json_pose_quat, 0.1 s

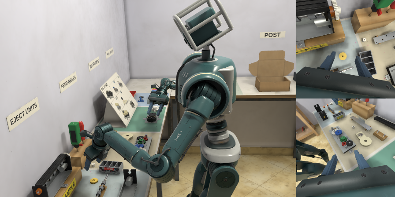R 305 -319 134, 33 69 -64, 90 -44 0, 54. L 537 175 95, 40 -27 -88, -52 -85 2, 61. Base. Camera 141 1297 780, 11 -94 -32, -99 -10 -6
{"right": {"position": [0.305, -0.319, 0.134], "rotation": [0.226, -0.768, -0.480, -0.358], "gripper": 0.054}, "left": {"position": [0.537, 0.175, 0.095], "rotation": [0.077, 0.933, -0.262, 0.236], "gripper": 0.061}, "base": [0.000, 0.000, 0.000]}

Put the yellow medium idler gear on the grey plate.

{"right": {"position": [0.305, -0.319, 0.135]}, "left": {"position": [0.541, 0.172, 0.089], "rotation": [0.075, 0.934, -0.262, 0.232], "gripper": 0.058}}
